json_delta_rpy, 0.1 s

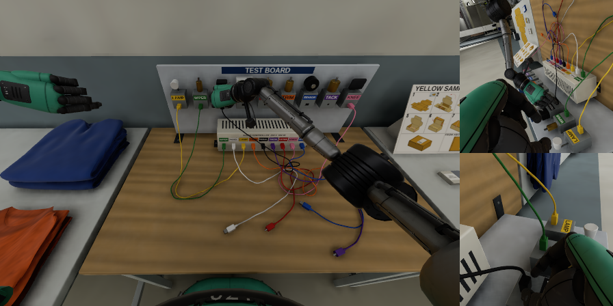R 709 32 214, 78 3 -62, -7 100 -4, 9, tips 17 30 124, 15 63 126, 7 44 64, -10 42 57, -22 42 51. L 492 358 349, 83 -27 -49, 34 94 6, 12, tips 16 -28 124, 15 -65 126, 6 -43 74, -10 -40 66, -21 -39 59. Base. Head 0 43. Camera 110 1 566, 69 0 -73, 0 -100 0

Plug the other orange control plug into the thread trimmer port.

{"right": {"position": {"x": -9.7, "y": -0.7, "z": 7.1}, "grip": 0.12, "middle": {"middle_x": -1.0, "middle_y": -0.1, "middle_z": 4.7}, "little": {"little_x": 1.2, "little_y": -1.6, "little_z": 2.4}}}
